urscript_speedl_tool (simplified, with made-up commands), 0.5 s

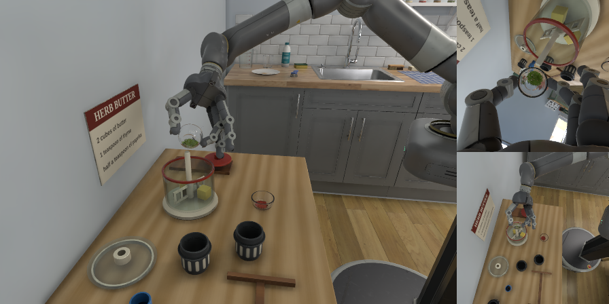R -89 267 636, -22 59 -77, 88 46 11, 53, tips 0 -39 176, 30 94 177, 0 37 178, -30 94 176. Base. Camera 468, 0 45 89, 100 0 0

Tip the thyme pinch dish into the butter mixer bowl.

speedl(in_tool([0.009, 0.005, -0.014, 0.62, -0.27, 0.35]), a=5)
rq_move(191)
set_thumb([0.000, 0.000, 0.000])
set_index([0.000, 0.000, 0.000])
set_middle([0.000, 0.000, 0.000])
set_ring([0.000, 0.000, 0.000])
set_base([0.000, 0.000, 0.000])
